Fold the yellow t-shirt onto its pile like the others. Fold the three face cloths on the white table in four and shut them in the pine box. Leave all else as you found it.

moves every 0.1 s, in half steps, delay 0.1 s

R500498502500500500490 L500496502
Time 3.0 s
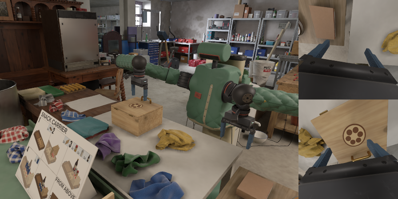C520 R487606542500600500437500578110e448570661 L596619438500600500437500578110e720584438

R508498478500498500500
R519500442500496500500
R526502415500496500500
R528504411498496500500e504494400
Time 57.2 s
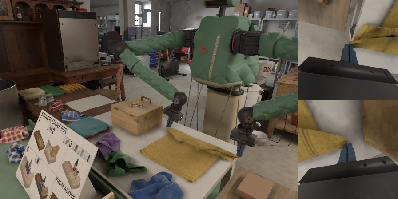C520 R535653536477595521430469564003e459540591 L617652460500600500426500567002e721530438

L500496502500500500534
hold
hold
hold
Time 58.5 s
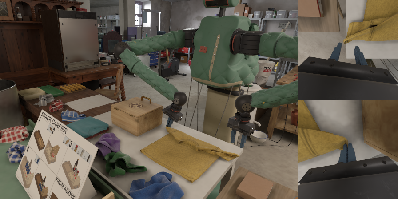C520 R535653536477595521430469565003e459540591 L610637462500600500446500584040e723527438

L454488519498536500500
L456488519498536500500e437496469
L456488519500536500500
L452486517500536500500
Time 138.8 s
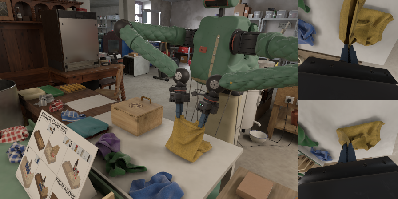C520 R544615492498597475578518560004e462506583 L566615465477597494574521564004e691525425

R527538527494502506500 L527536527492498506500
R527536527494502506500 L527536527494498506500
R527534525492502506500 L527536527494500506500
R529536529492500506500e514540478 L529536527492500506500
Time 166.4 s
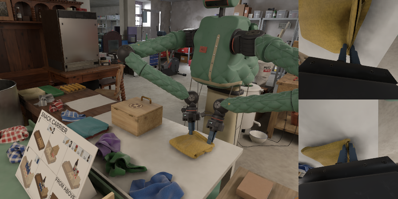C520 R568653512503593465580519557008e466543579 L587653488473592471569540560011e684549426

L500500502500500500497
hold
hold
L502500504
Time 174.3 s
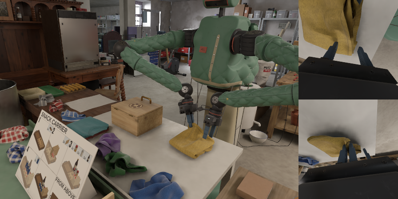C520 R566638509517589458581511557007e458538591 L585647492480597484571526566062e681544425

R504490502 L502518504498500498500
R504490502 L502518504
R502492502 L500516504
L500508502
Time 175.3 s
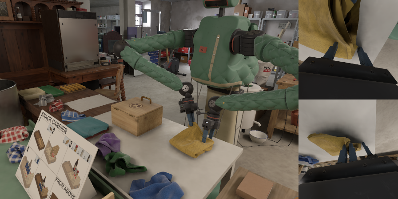C520 R567636509517589458581511557007e458537591 L585652493483597481571526566061e677548425

L500500502498500502497
L500500500498500502497
hold
L500500502500500500497
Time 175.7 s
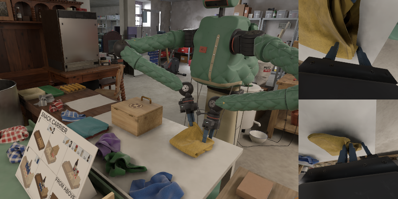C520 R567636509517589458581511557007e458537591 L585653493482597481570526566055e677548425

hold
L500498502498500500497
hold
L500498502500500500497
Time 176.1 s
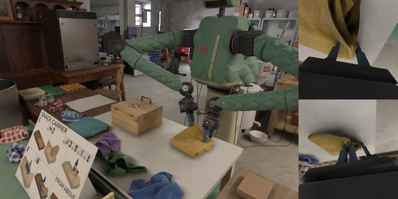C520 R567636509517589458581511557007e458537591 L585653493482597481571526566049e677548425

hold
L500498502500500500497
hold
L502498502500500500497
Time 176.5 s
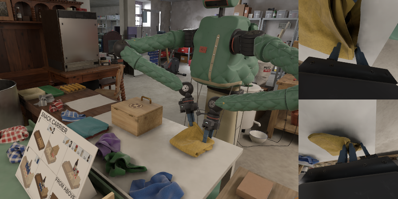C520 R567636509517589458581511557007e458537591 L585653493482597481571526566043e677548425

hold
L500498504500500500497
hold
L500498502498500500497
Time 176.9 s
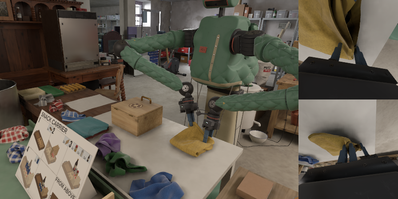C520 R567636509517589458581511557007e458537591 L585653493482597482571526566038e677548425

hold
L502498502500500500497
hold
L500498504500500500497
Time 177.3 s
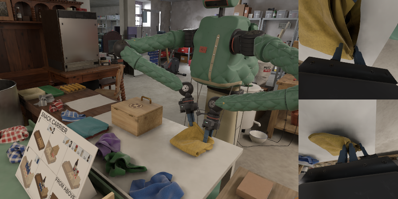C520 R567636509517589458581511557007e458537591 L585653493482597481570526566032e677548425

L500498504
L500498502500500500497
hold
L502498502500500498497
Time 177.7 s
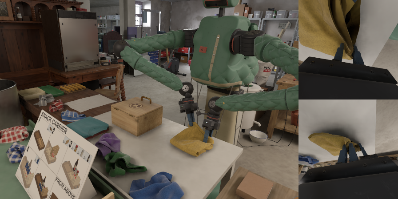C520 R567636509517589458581511557007e458537591 L585653493482597481570526566026e678548425

hold
L500498504500500500497
hold
L500498502498500500497
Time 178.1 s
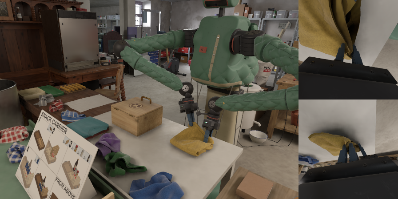C520 R567636509517589458581511557007e458537591 L585653493483597482571525566021e677548425

hold
L500498502500500500497
hold
L502498502500500500497
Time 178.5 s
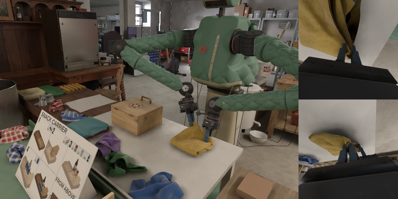C520 R567636509517589458581511557007e458537591 L585653493482597481571526566016e677548425

hold
L500498504500500500497
hold
L500498502500500500497
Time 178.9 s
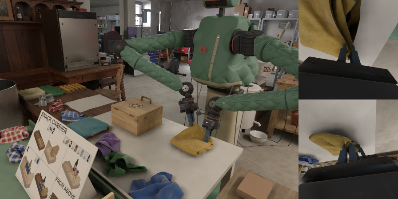C520 R567636509517589458581511557007e458537591 L585653493482597481571526566012e678548425

hold
hold
hold
L502500504500500500497
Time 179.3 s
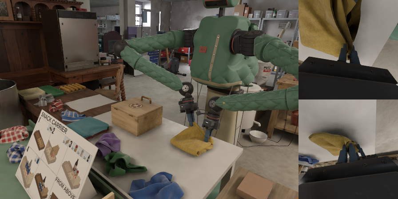C520 R567636509517589458581511557007e458537591 L585653493482597481570526566010e678548425

hold
hold
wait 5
R498496502502500502500 L500474496504500500500
R496492502506500504500e508470478 L500448488510500500500e532456497
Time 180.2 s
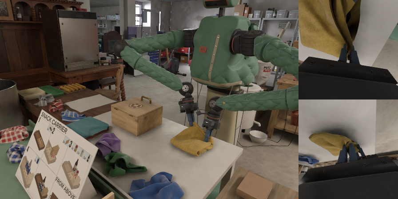C520 R567636509517589458581511557007e458537591 L585653493482597481570526566008e678548425

R496490500508498506500 L498438484512502500500
R494492498506498506500 L498438484512502502500
R494490498506500506500 L496438486512502502500
R490482496508500506500 L494438486512502500500
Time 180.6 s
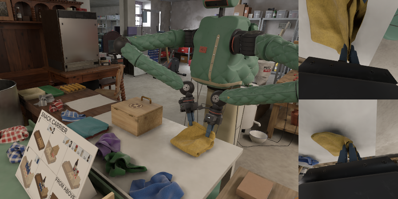C520 R566635508514592463580512559007e460531586 L584641489481598489571521567008e687539425

R482470488508498502500 L486444482510502500500
R476456478508498500500e504436492 L476446476508502498500e510482502
R474450477508498498500e504434492 L474448477508502498500e496472498
R474448477508498498500e504438496 L473448475508500498500e494466496
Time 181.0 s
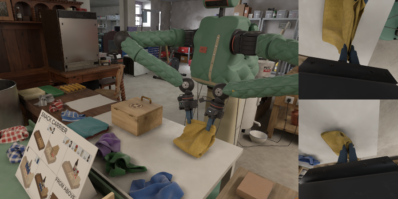C520 R562629505513594468580510560007e461520584 L581629484481598497572515568008e693533426

R476448476506498498500e506448498 L473448475506500498500
R476448476506498498500e504450500 L476450476506502498500
R474448477508498498500e504458502 L476448476506500498500
R471450475506496498500e502466504 L474450477506498498500
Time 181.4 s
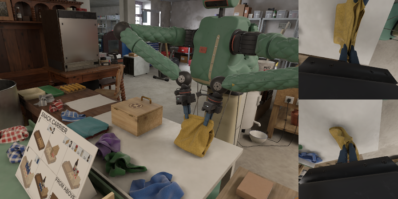C520 R556619499515595473579505561007e461507584 L575618478483599503573510568007e693526426

R470456477504494498500 L472456479506496498500
R463454475504494498500 L468454477506496498500
R463458475504492496500 L470458481506494498500
R465456473504492496500 L468456477504494500500
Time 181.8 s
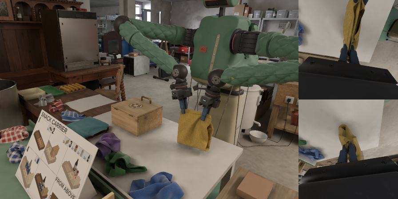C520 R549609493517596478577501564007e461500587 L569608473485599507571506570007e691522425

R465458473504492498500 L470456477504494498500
R465456473502492498500 L470456477504494498500
R465456475502494496500 L470456479506494498500
R461458473504492496500 L468456479506494498500
